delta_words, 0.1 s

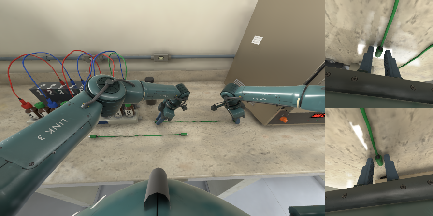R 405 444 406, 51 86 0, -2 1 100, 23. L -22 442 399, -50 87 0, 2 1 -100, 23. Base. Camera 460, 0 66 75, 100 0 0

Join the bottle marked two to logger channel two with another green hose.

R down 2 tipaway 0 L down 3 B500500500
